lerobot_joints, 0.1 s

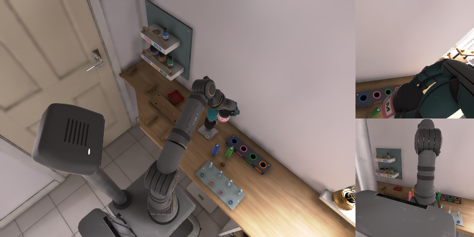R joints -47 -3 -27 83 -34 80 75, 465 52 481, 14 11 -98, 63 -78 0, 41, tips 12 11 104, 18 65 105, 3 66 105. Torso joints 591. Base. Camera -14 -160 1223, 36 37 -86, 73 -69 1
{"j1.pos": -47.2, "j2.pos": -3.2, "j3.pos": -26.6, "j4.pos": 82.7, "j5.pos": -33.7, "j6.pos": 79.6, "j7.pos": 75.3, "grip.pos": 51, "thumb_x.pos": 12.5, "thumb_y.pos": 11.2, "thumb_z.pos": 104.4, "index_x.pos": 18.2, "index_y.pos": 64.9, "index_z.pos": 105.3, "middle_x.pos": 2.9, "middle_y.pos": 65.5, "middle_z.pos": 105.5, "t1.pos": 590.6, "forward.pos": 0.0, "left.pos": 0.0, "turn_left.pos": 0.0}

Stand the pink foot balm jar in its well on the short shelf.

{"j1.pos": -48.0, "j2.pos": -3.6, "j3.pos": -24.8, "j4.pos": 81.5, "j5.pos": -35.7, "j6.pos": 84.5, "j7.pos": 79.4, "grip.pos": 33, "thumb_x.pos": 13.0, "thumb_y.pos": 28.9, "thumb_z.pos": 101.6, "index_x.pos": 17.7, "index_y.pos": 54.4, "index_z.pos": 103.6, "middle_x.pos": 3.2, "middle_y.pos": 57.9, "middle_z.pos": 103.9, "t1.pos": 590.6, "forward.pos": 0.0, "left.pos": 0.1, "turn_left.pos": 0.0}
